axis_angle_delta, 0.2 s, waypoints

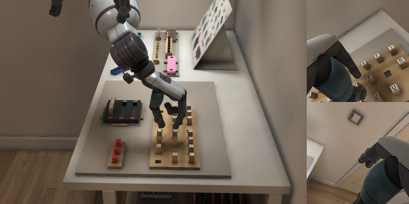R 670 -183 522, 0 0 -100, 100 0 0, 119, tips 21 -14 152, 30 130 154, 6 130 155. L 778 145 93, -1 2 -100, -98 -21 0, 10, tips 21 -37 153, 23 -80 155, 9 -55 93. Camera 984 -1036 768, -19 87 -45, 98 21 -1

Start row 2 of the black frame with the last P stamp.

right position: -0.1 0.1 0.0; index: 0.0 0.0 0.0; middle: 0.0 0.0 0.0
left position: 1.8 -1.1 -1.2; rotation: -0.16 -0.99 0.00 0.5; gripper: 1.0; thumb: 0.0 0.0 0.0; index: 0.0 -0.1 0.0; middle: 0.0 0.0 0.0
